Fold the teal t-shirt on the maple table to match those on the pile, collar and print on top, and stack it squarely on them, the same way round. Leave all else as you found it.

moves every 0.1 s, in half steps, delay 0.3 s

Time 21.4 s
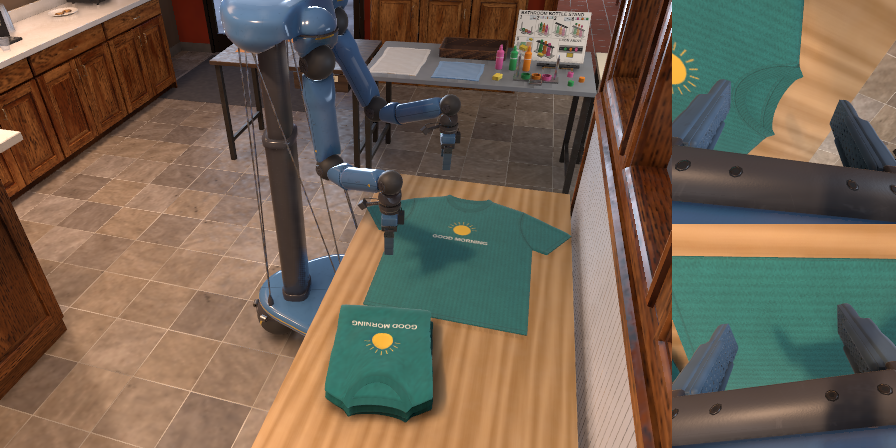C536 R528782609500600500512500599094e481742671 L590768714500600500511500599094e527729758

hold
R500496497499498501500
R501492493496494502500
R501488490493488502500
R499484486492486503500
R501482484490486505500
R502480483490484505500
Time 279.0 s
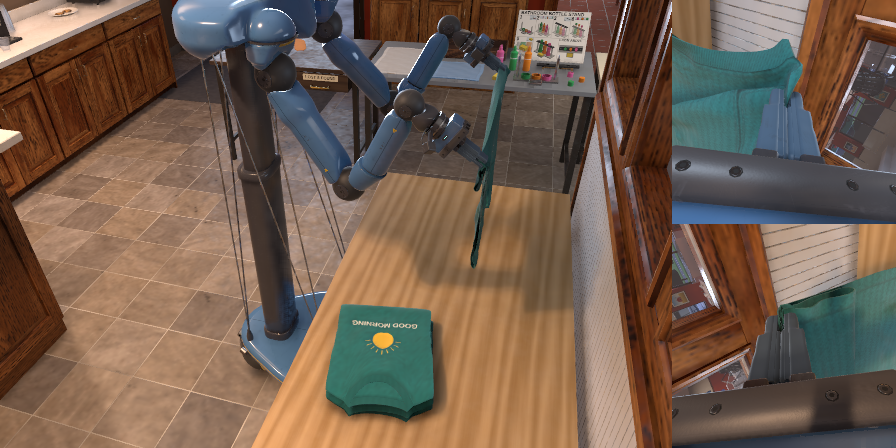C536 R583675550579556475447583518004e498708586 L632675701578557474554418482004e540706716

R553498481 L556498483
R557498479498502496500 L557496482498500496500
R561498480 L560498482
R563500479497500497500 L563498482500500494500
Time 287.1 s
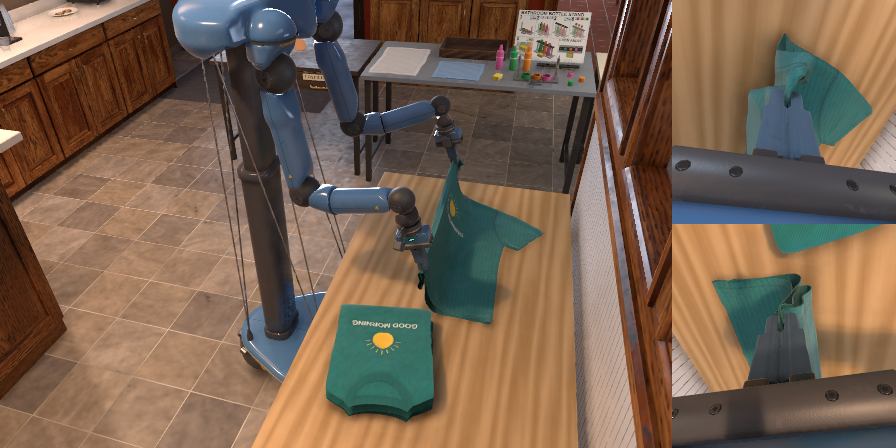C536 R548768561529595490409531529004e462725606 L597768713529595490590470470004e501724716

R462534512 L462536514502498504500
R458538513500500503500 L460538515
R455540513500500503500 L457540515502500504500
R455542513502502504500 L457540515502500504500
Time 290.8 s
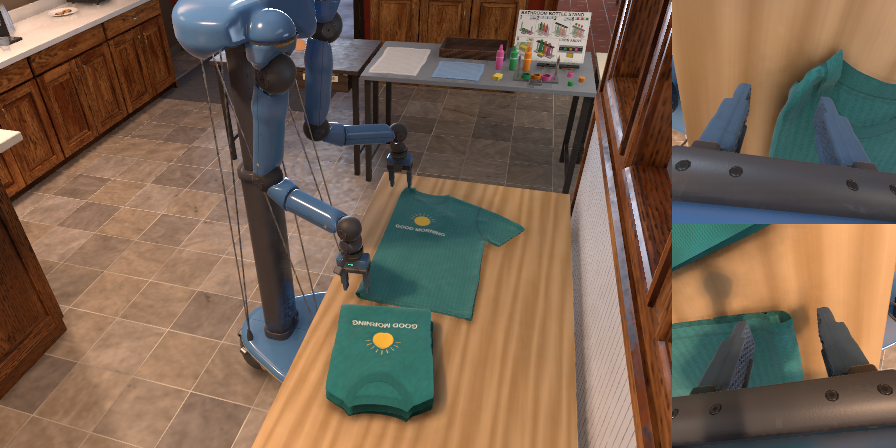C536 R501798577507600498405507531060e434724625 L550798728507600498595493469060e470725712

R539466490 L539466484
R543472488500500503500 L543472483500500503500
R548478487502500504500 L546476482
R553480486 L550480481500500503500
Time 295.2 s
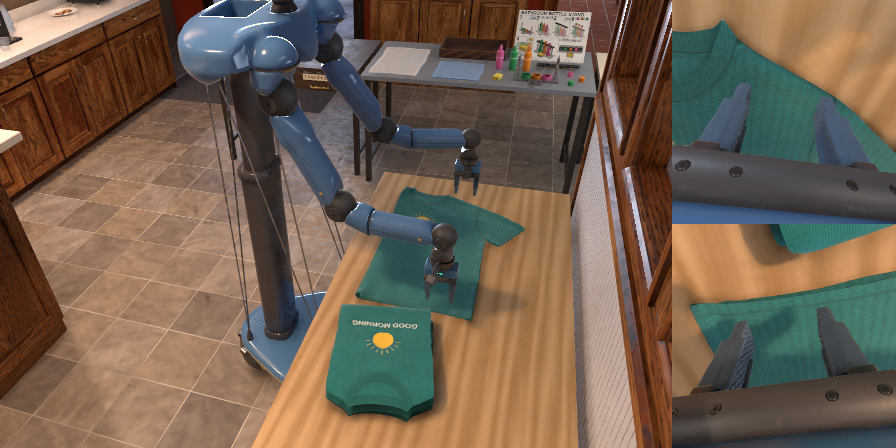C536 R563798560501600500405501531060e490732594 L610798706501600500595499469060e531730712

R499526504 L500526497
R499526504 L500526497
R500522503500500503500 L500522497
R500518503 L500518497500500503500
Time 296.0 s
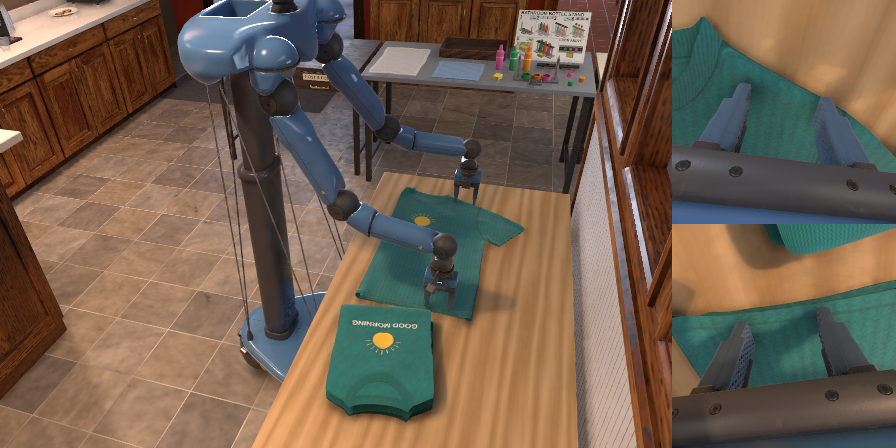C536 R563808561499600500405499531060e492731593 L611808704499600500595501469060e535727711

hold
R500504500
L500504500
hold
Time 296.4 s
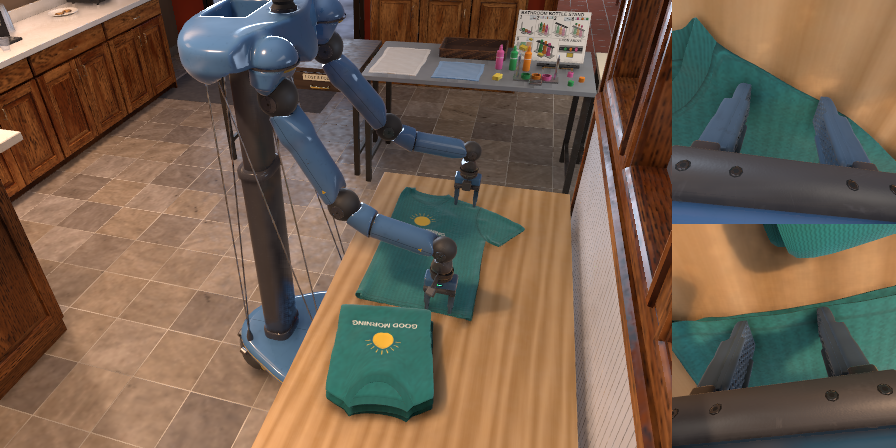C536 R563810561500600500405500531060e493731593 L611810704500600500595500469060e535726711

R497504500500500500495 L500504500500500500495
L497504500
R496504502500500500490 L496504502500500500490
R494504503500500500490 L494504503500500500490
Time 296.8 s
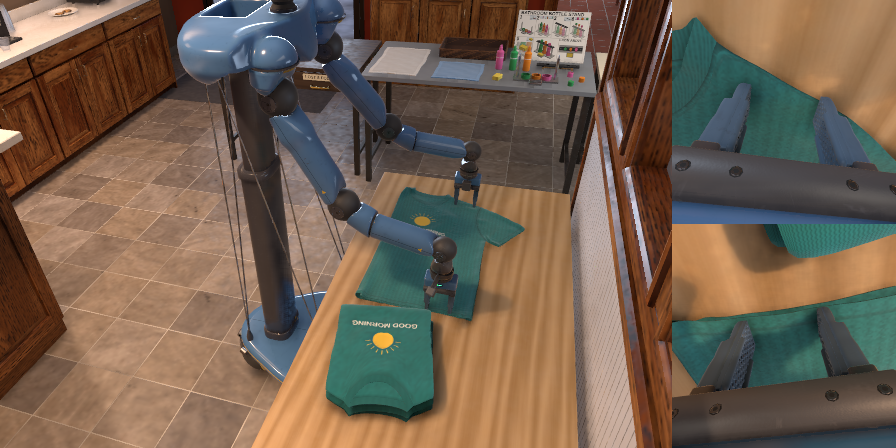C536 R563810561500600500405500531060e493731593 L611810704500600500595500469060e536726711

R494504503500500500497 L493504502500500500497
R493504502 L493504502
R493506502501500501496 L493504502500500500496
R493506502 L493504502
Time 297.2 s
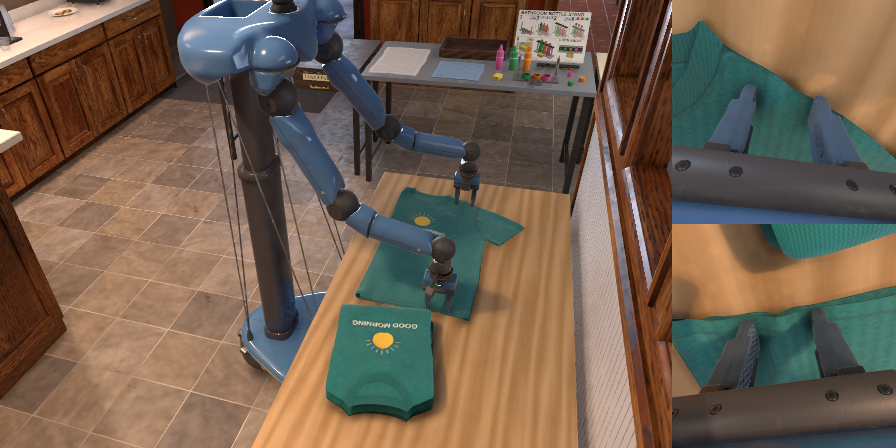C536 R562810561500600500405500531047e491731594 L610810704500600500595500469047e534727711

R493504502500500500496 L494504500500500500497
R492504503 L493504502
R492506503501500501496 L493504502501500501495
L493504502
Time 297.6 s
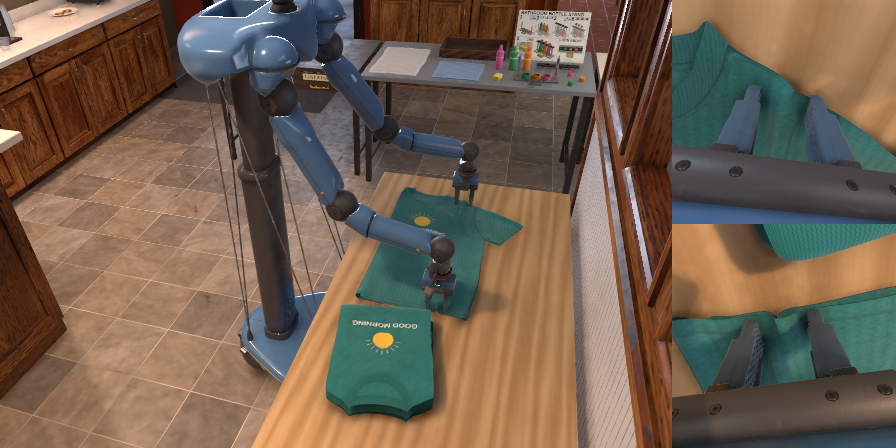C536 R561810562500600500405500531039e491732594 L609810705500600500595500469040e533728711

R494504503500500500496 L494504500500500500496
R492504503 L493504502
R493504502500500500496 L493504502499500501496
R493504502 L493504502
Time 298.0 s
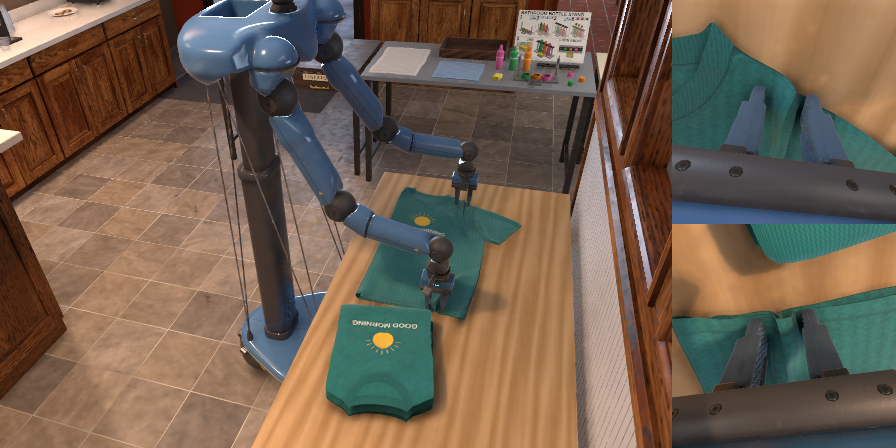C536 R560810562500600500405500531031e489733595 L608810705500600500595500469031e532729711

R493506502501500501496 L493504502500500500496
R493506502 L493504502
R493504502499500501496 L493504502501500501496
R492504503 L493504502
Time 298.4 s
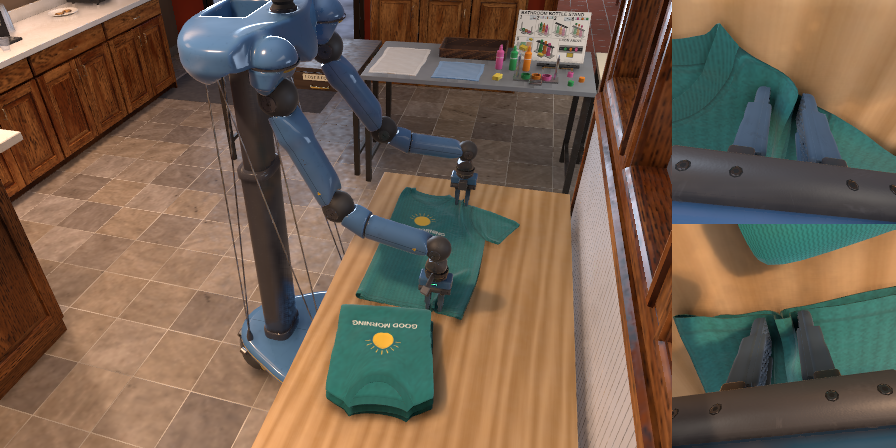C536 R559810562500600500405500531023e488733595 L607810705500600500595500469023e530730712

R493506505501500501496 L493504502500500500496
R494504503 L493504502
R493504502500500500495 L493504502500502500496
R493506502 L493504502
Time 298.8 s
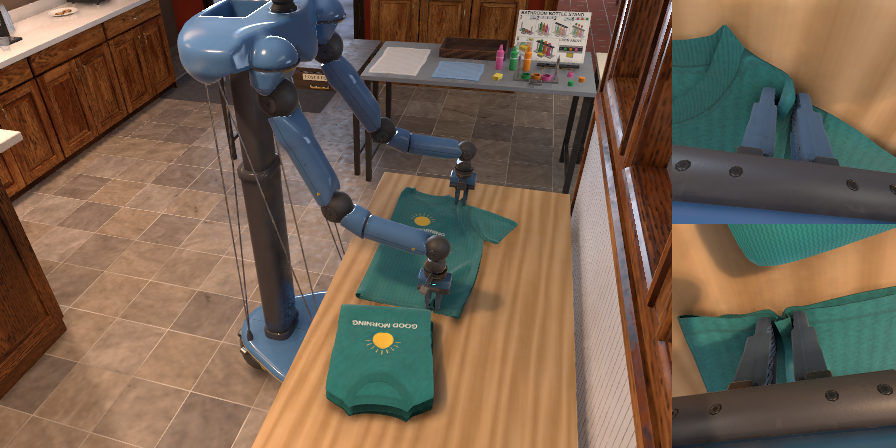C536 R558810563500600500405500531016e487734595 L606810706500600500595500469015e529730712

R492504503501500501494 L493504502501500501495
R489504503501500501494 L492504503500500503495
R492506503 L490504502
R492504503 L493504502500500500500
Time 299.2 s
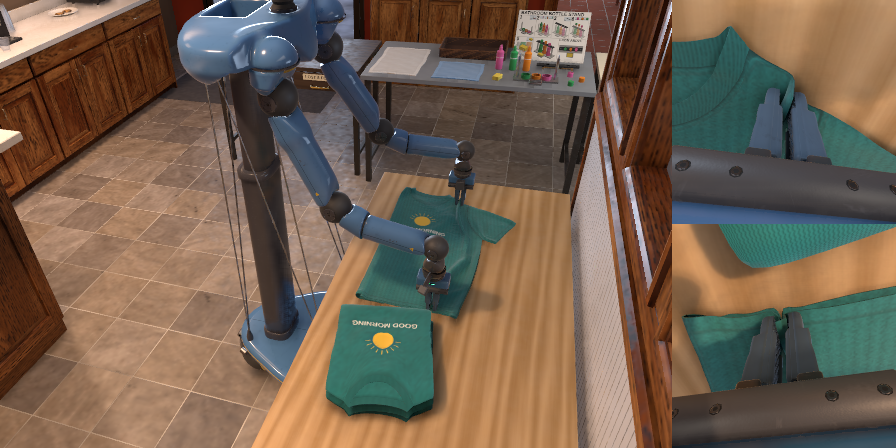C536 R557810563500600500405500531004e486734596 L605810706500600500595500469005e528731712

L496504502
R496504502501500501490
hold
hold
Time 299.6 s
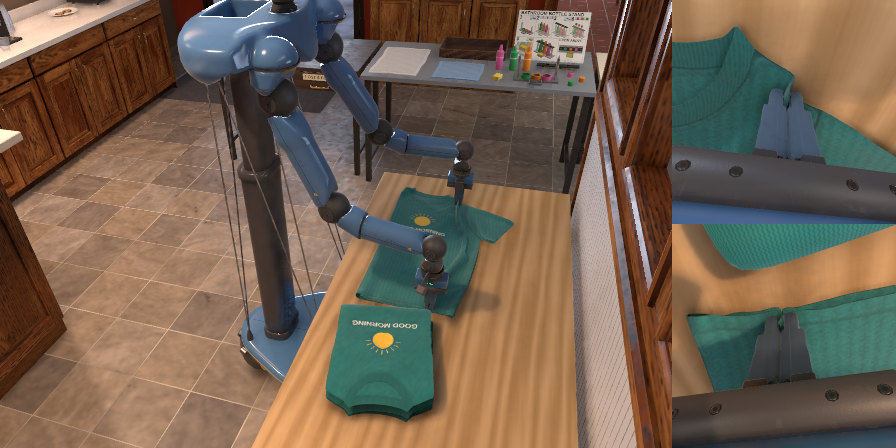C536 R556810563500600500405500531004e485735596 L605810706500600500595500469005e527732712

hold
R494498497 L494496503
R491488495 L493488507
R488480492 L493480510
R485474492 L491474510
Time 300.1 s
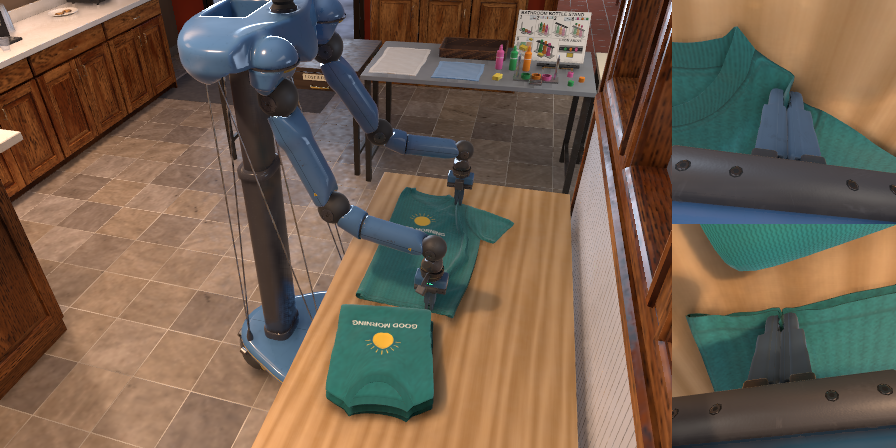C536 R556810563500600500405500531004e485735596 L604810706500600500595500469005e527732712

R478472494 L486470512
R474470495 L481468515
R472466498 L477466514
R470464503 L475466512
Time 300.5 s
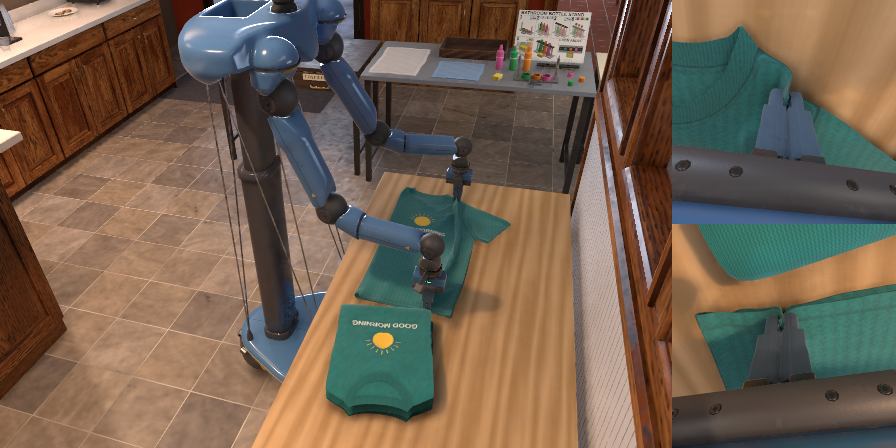C536 R553805562500600500405500531004e481737597 L603805708500600500595500469005e523734713

R469464504 L474464514
R469462504 L471462514
R468462506 L469462513
R469462507 L471462511
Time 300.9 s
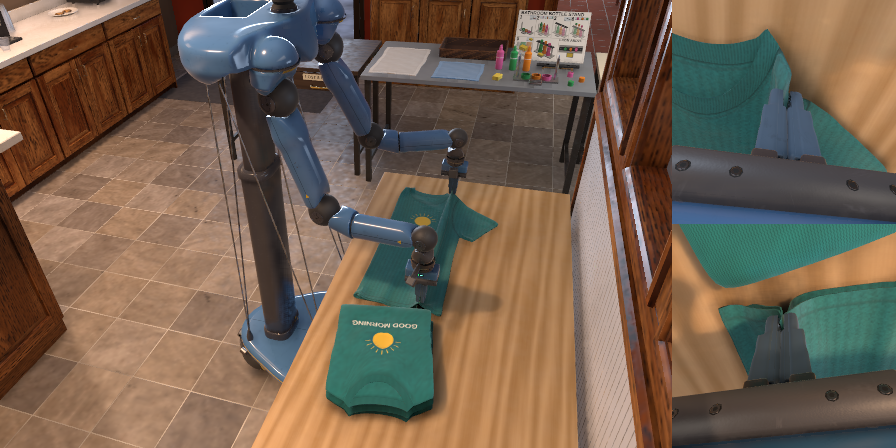C536 R547798562500600500405500531004e475739599 L597797711500600500595500469005e517737714

R468464508 L471464511
R471466508 L472466510
R472468507 L473468508
R473470508 L473470508
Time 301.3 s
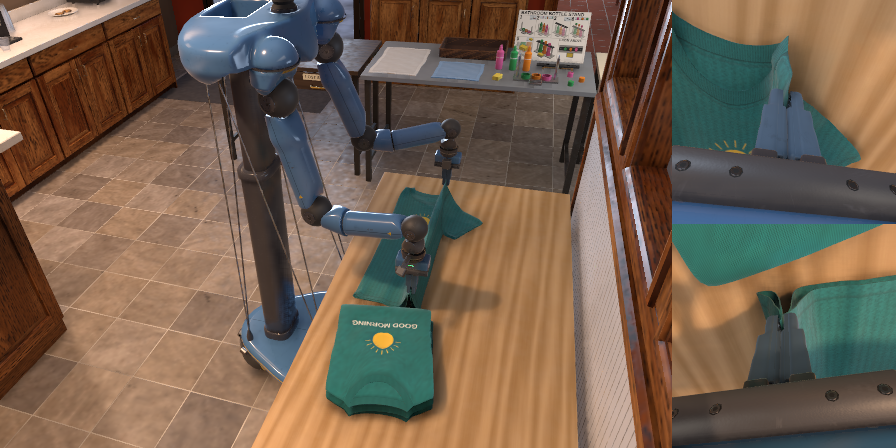C536 R540789563500600500405500531004e470741602 L591789714500600500595500469005e510739715

R476474508 L476474508
R479478505 L482478508
R482482505 L483482506
R486484503 L487484505
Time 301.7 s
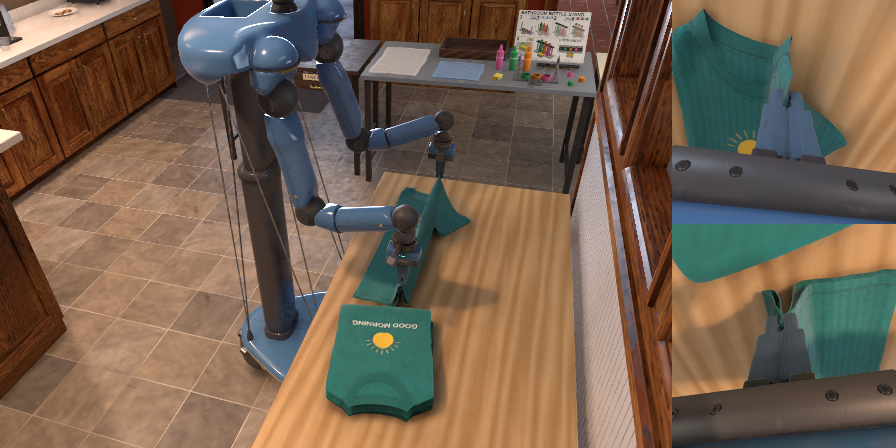C536 R534782565500600500405500531004e466742604 L585782716500600500595500469005e506740715

R493492502 L492492503
R497498500
L500500500
hold
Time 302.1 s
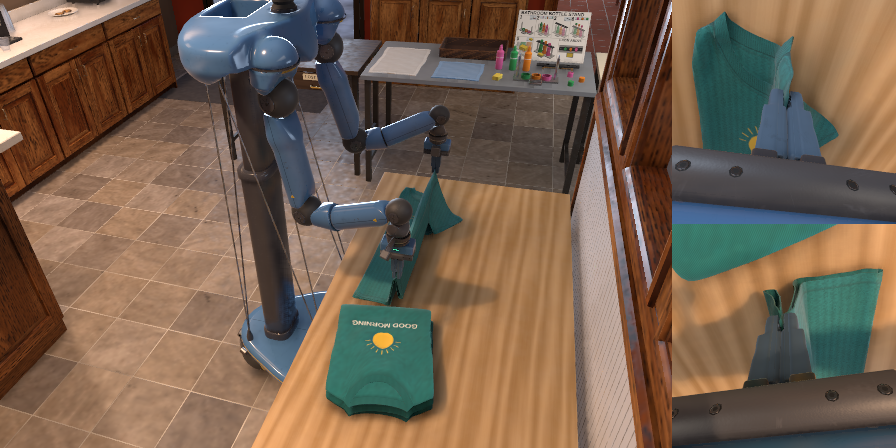C536 R530778566500600500405500531004e464742605 L581778717500600500595500469005e504741716

hold
R500500500
Re499494501 Le500494500
Re494486503 L500500500e497486500
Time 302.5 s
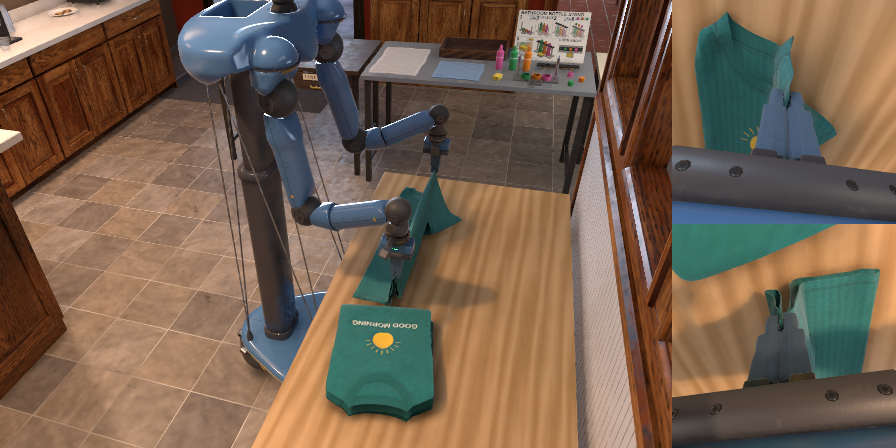C536 R530778566500600501405500531004e464742605 L581778717500600500595500469005e504741716

Re493478505 L500502500e494478500
R499502499e493472505 Le493472499
Re493468505 Le492468500
R500500500e493464505 L499500501e493464499
Re493464505 Le494464500
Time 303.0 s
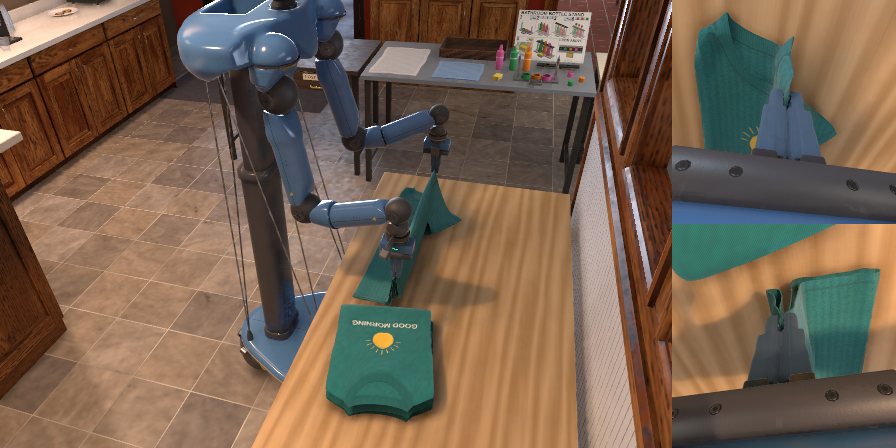C536 R530778566500600501405500531004e463737605 L581778717500600500595500469005e503736716

Re494466503 Le494466500
Re494470503 Le497470500
R499498499e496474502 L500498500e497474500
Re497480503 Le497480500
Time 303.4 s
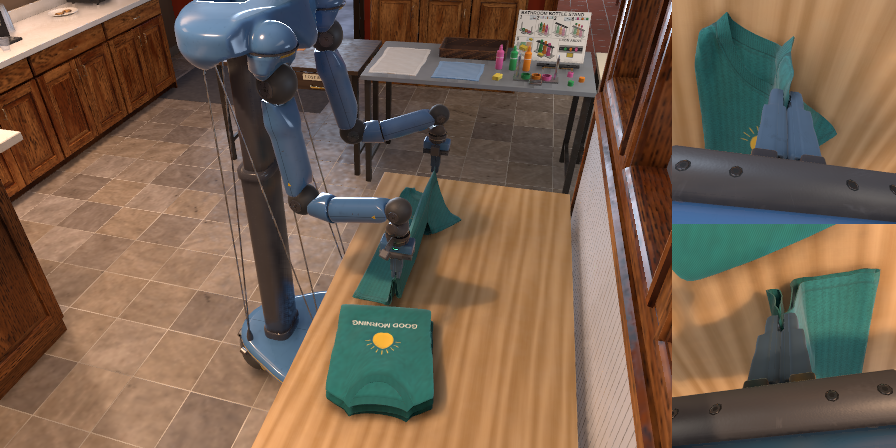C536 R530778566500600501405500531004e462730606 L581778717499600500595500469005e502728716

R500498500 L500498500
hold
hold
hold
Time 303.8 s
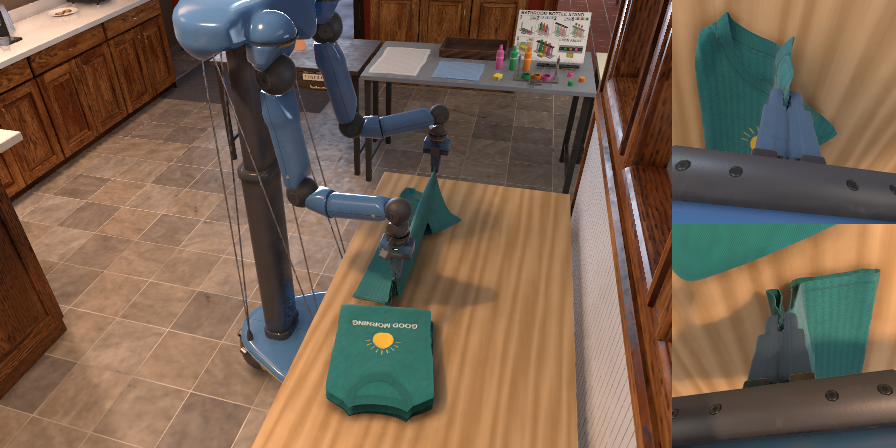C536 R530778566500600501405500531004e461725606 L581778717500600500595500469005e502724716

hold
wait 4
R493492502499500499500 L494492503
R486486503 L487484505
R479480505499500499500 L480480507500500497500
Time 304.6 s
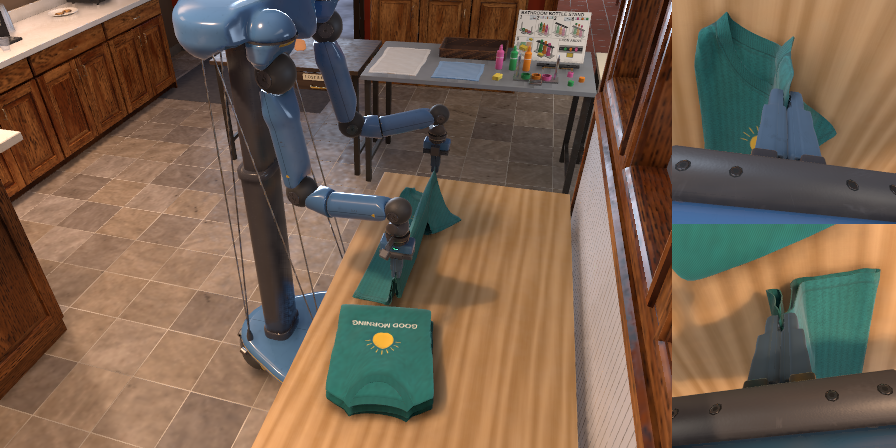C536 R530778566500600501405500531004e461725606 L581778717500600500595500469005e502724716

R478476507 L476478508
R473474508500500497500 L475474510500500497500
R471470508498500496500 L472470510
R468468508 L471468511498500496500
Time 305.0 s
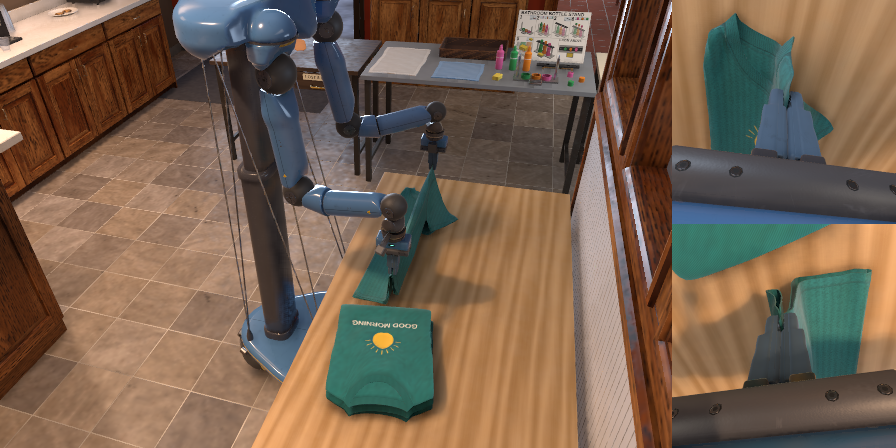C536 R526774568501600500405501531004e458726608 L578774718501600500595499469005e498725716

R466466510497500497500 L469468510
R465466511498500496500 L468466511498500496500
R465466511 L467464513498500496500
R466466510500500497500 L465466511498500496500
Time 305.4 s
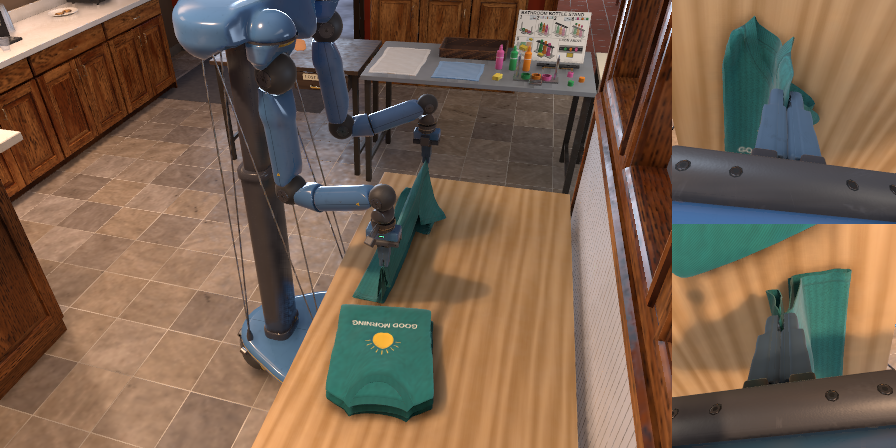C536 R520767570504600498405504531004e451726612 L571767720504600499595496469005e491726716

R466466510 L465468511498500496500
R468468508499500499500 L469470510498500496500
R471470508497500497500 L475470510500500494500
R476472508498500496500 L482472508500500494500
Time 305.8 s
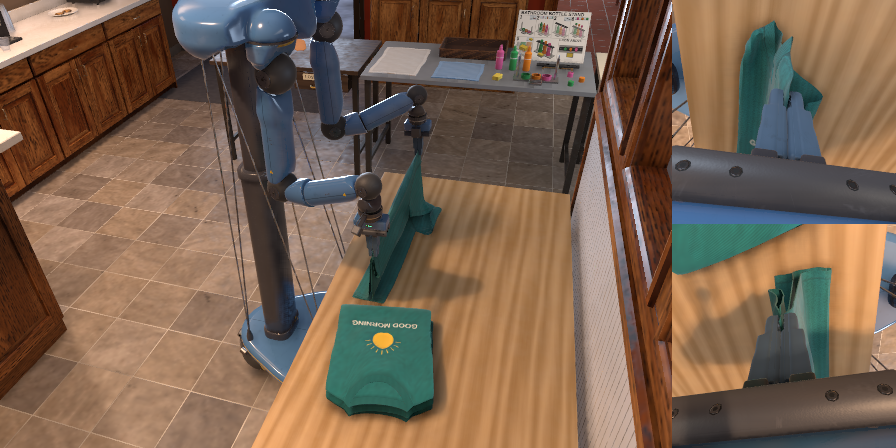C536 R512760572507600498405507531004e445726616 L563760723508600497595492469005e484726715

R480474507498500496500 L485474505498500496500
R486476503498500496500 L489476503498500496500
R490480502498500496500 L494480503498500496500
R494490500 L499488501
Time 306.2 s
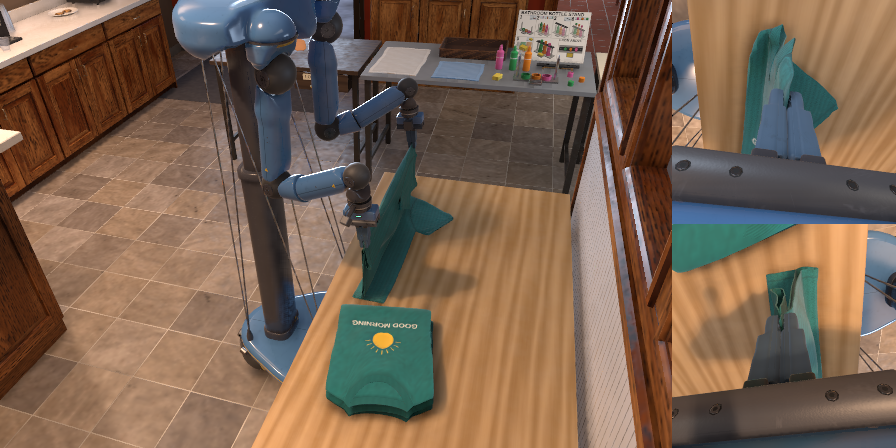C536 R506753574509600497405510531004e441725619 L559753724512599496594488469005e479726715

hold
hold
R500498500
hold
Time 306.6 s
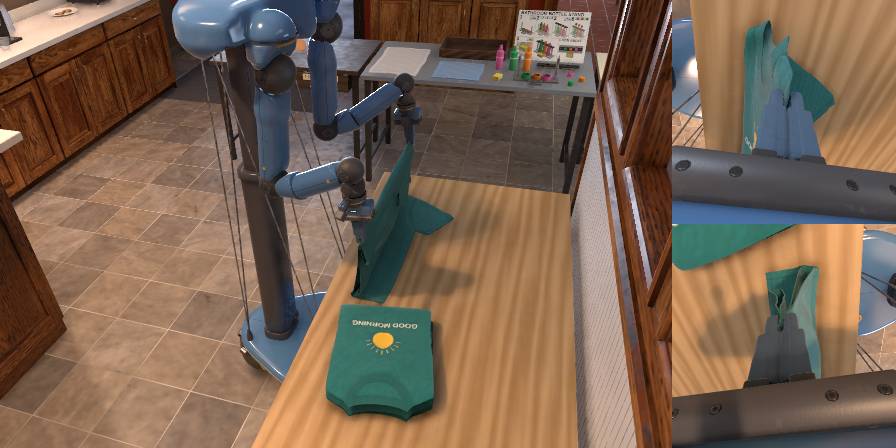C536 R505751575511599496406512531004e440725620 L558751725514599495594486469005e479726714

hold
hold
hold
hold
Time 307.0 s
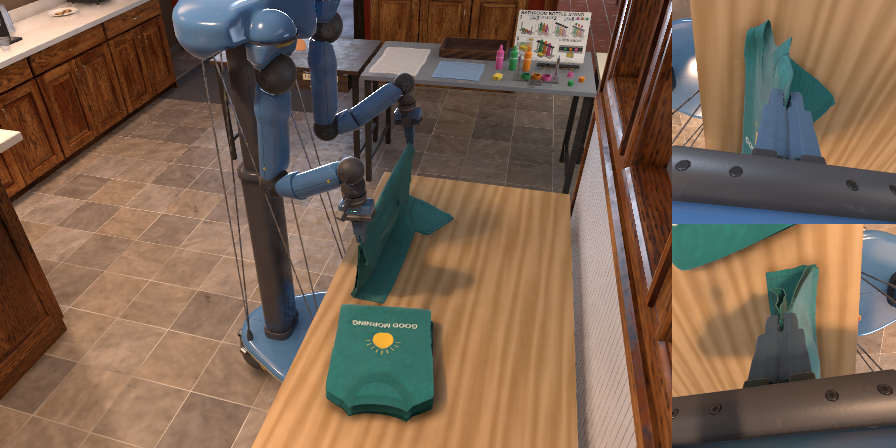C536 R505751575511599496406512531004e440725620 L558751725513599495594486469005e479726714

hold
hold
hold
hold
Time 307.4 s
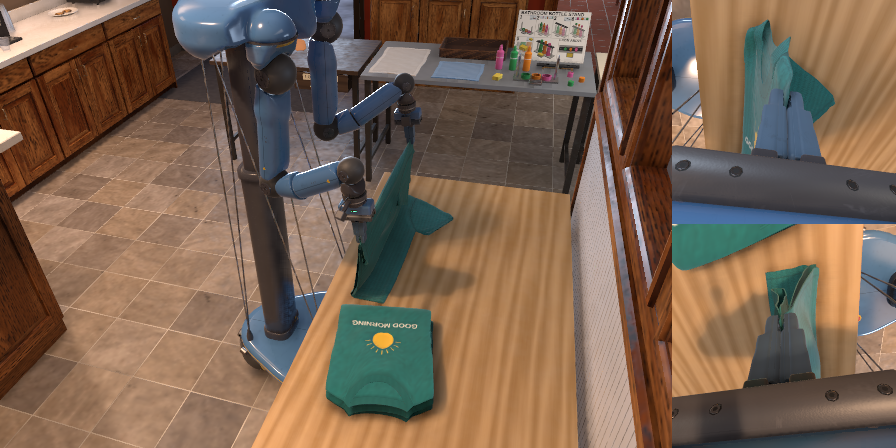C536 R505751575511599496406512531004e440725620 L558751725513599495594486469005e479726714

hold
hold
hold
hold
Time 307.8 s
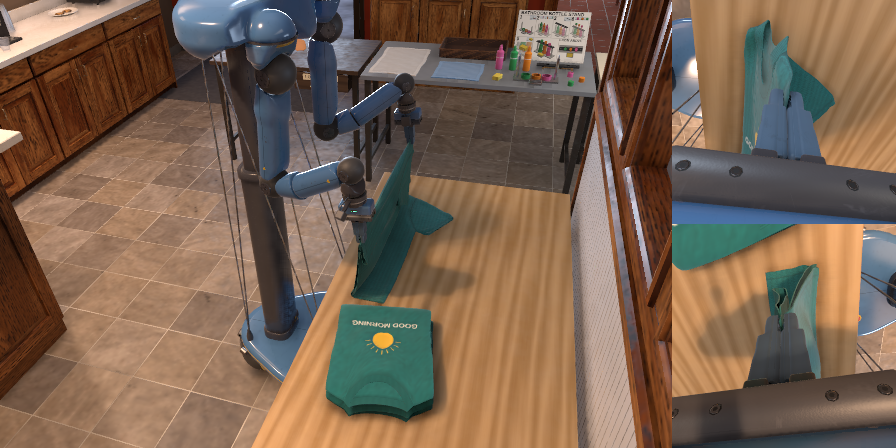C536 R505751575511599496406512531004e440725620 L558751725513599495594486469005e479726714

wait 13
R501508499 L501506499
R501516499 L503514500501500501500
R504520498501500501500 L506520500502500504500
R507522498 L510522498
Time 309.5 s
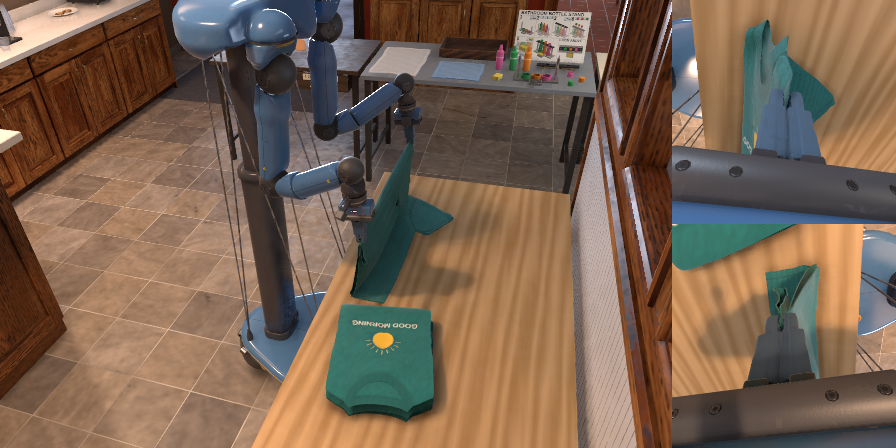C536 R505751575511599496406512531004e440725620 L558751725513599495594486469005e479726714

R513522495500500503500 L513522495501500501500
R514522494 L515522495501500501500
R521524492 L521524495500498503500
R525524490500500500500 L525526493502498504500
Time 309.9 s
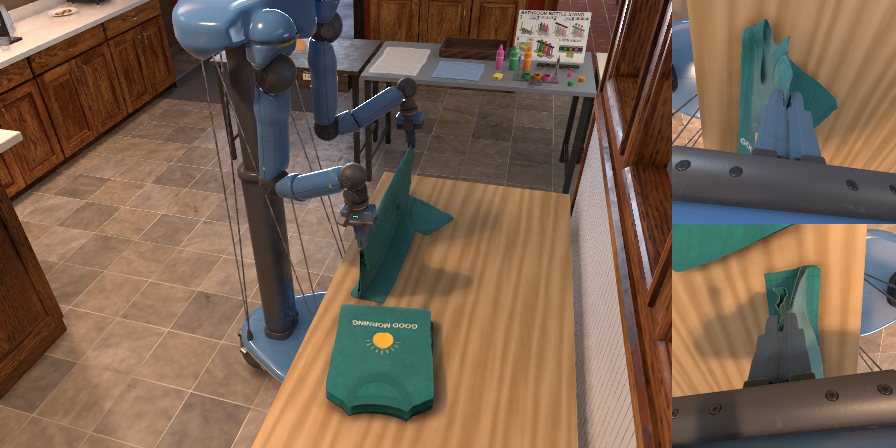C536 R507756574509600497405510531004e440725620 L560756724511599496594488469005e480726715

R528526490 L529526492
R531526490500500503500 L531526490501500501500
R532528489 L529528489500500503500
R531530490 L531530490502500504500
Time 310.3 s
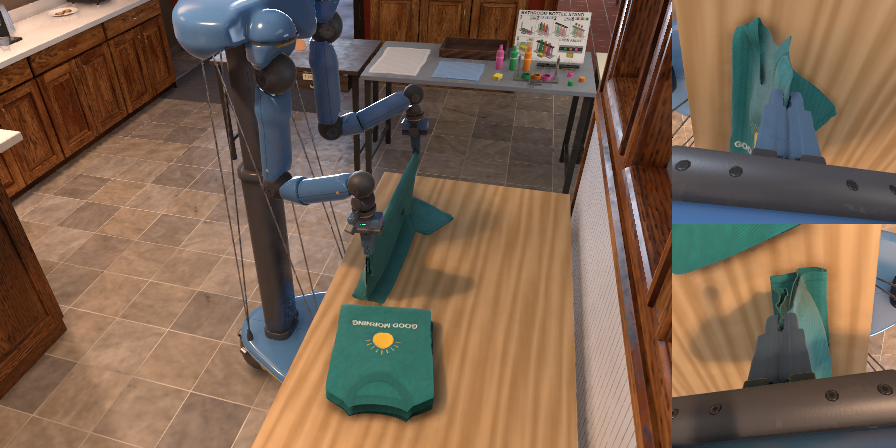C536 R512762572509600497405509531004e443726617 L566762722509600497595491469005e484726715

R529532489501500501500 L532532492
R532532489500500503500 L534532490501500501500
R533532487500500503500 L534532490502500504500
R533532487502500504500 L534532490
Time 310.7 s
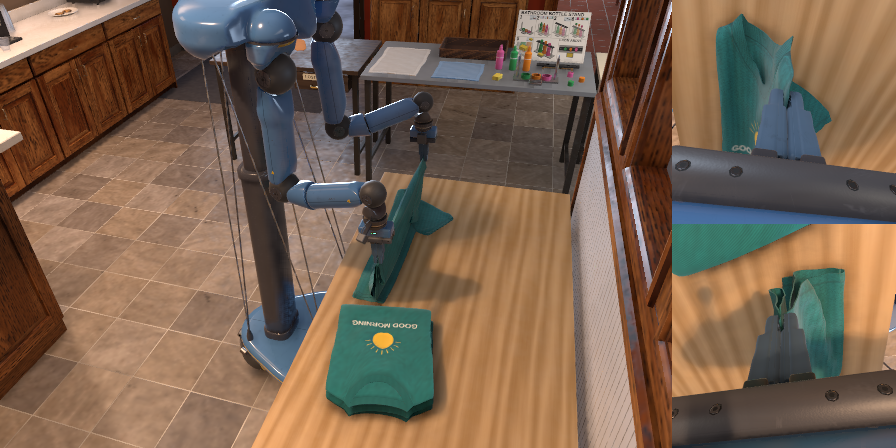C536 R519769570506600498405507531004e449726613 L573769720506600498595494469005e491726716

R535532489502500504500 L535532489500500503500
R534532490500500503500 L532532489502500504500
R532532489500500503500 L532532489
R532532489502500504500 L534532490501500501500
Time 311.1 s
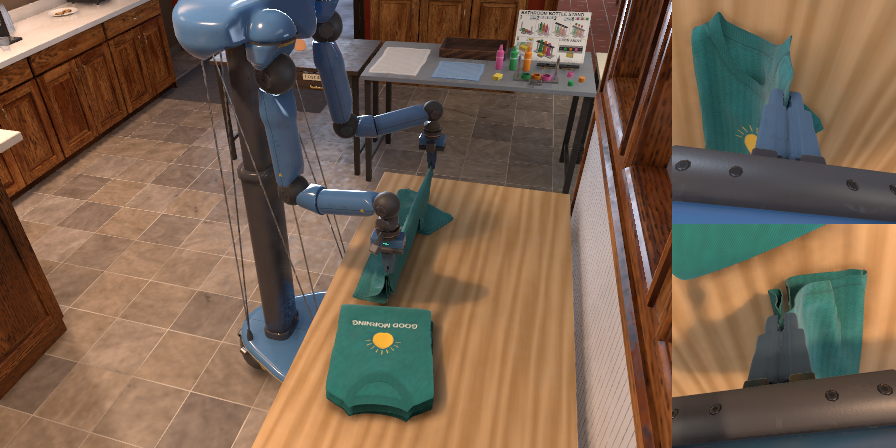C536 R527777567503600499405503531004e457726609 L580777717503600499595497469005e499725716

R531530490502500504500 L532530492502500504500
R529530489502500504500 L529530492502500504500
R529530489502500504500 L529530492502500504500
R528528490502500504500 L528528490502500504500
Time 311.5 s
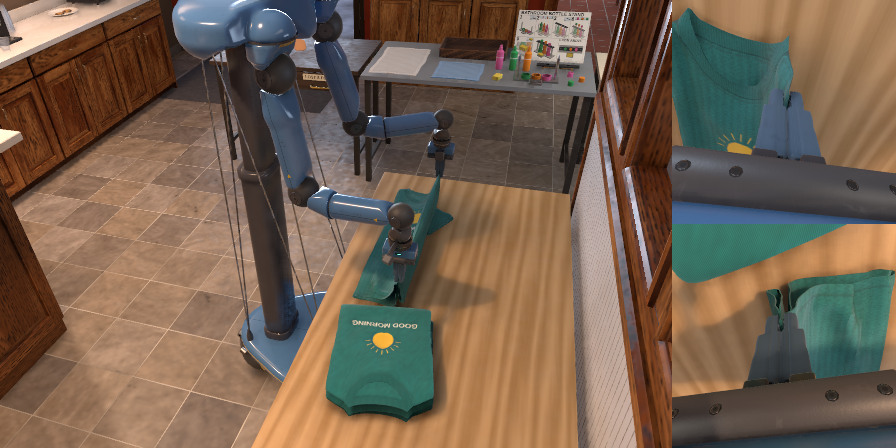C536 R534784565500600500405500531004e465725604 L587784715499600500595500469005e508723715

R527526492499500504500 L527526492502500504500
R524524492499500504500 L524524492502500504500
R521522492502500504500 L522522493
R521520492 L521520495501500501500
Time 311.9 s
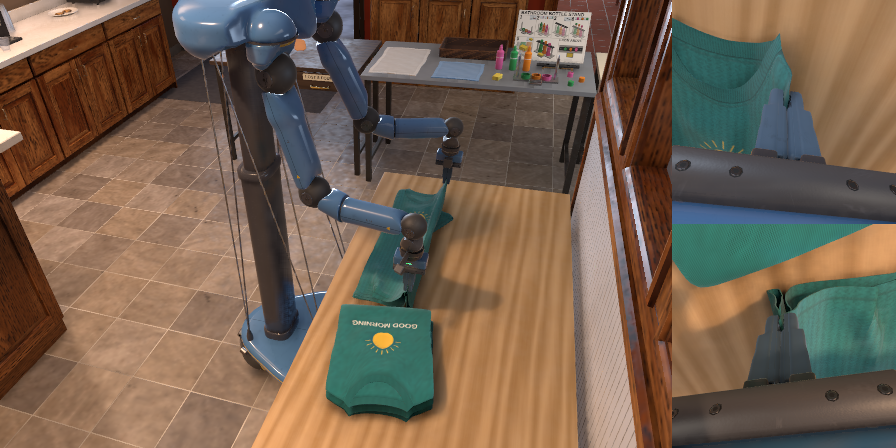C536 R541791563496600501405496531004e473722600 L594791713496600501595504469005e517719714

R520518493500500503500 L520518493502500504500
R515518495500500503500 L518516495
R514514494500500503500 L514514497501500501500
R511510494 L511512497501500501500
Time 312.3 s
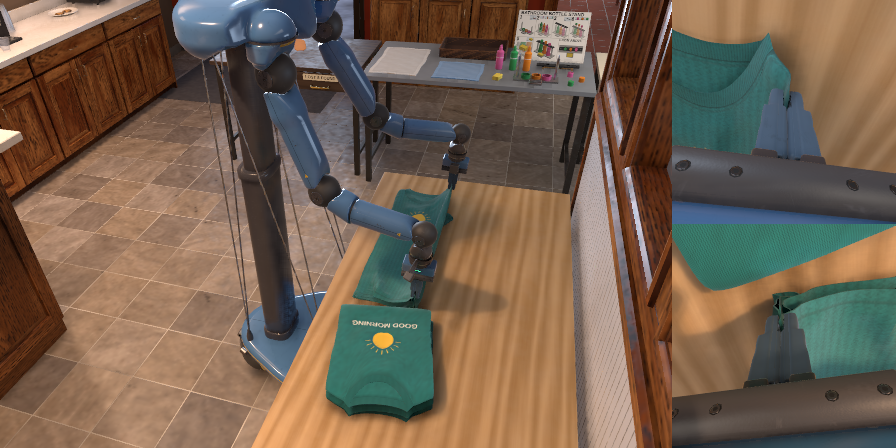C536 R545796562493600502405493531004e480720597 L599796711493600502595507469005e526715713

R506506497501500501500 L507506498
hold
hold
hold
